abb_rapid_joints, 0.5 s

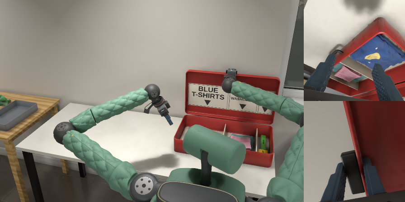R joints 110 22 -98 83 18 -60 -1, 1057 7 441, 100 1 2, 2 0 -100, 27. L joints 117 72 -93 122 114 -78 -9, 629 304 280, 20 -41 -89, 88 47 -2, 59. Torso joints 458. Base. Camera -812 -110 1146, 84 30 -44, 33 -95 -3
T_ROB_R: MoveAbsJ [109.8,22.0,-97.9,83.0,17.6,-59.7,-1.3], vmax, fine, tool0;
T_ROB_R: g_MoveTo 26.9;
T_ROB_L: MoveAbsJ [116.7,71.9,-93.1,121.9,114.4,-77.5,-9.5], vmax, fine, tool0;
T_ROB_L: g_MoveTo 59.5;
Set_torso [458.2];
Set_base [0.0,0.0,0.0];

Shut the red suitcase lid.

T_ROB_R: MoveAbsJ [109.6,22.9,-97.7,85.8,13.4,-61.5,1.1], vmax, fine, tool0;
T_ROB_R: g_MoveTo 22.0;
T_ROB_L: MoveAbsJ [116.7,72.0,-93.1,121.9,114.4,-77.5,-9.5], vmax, fine, tool0;
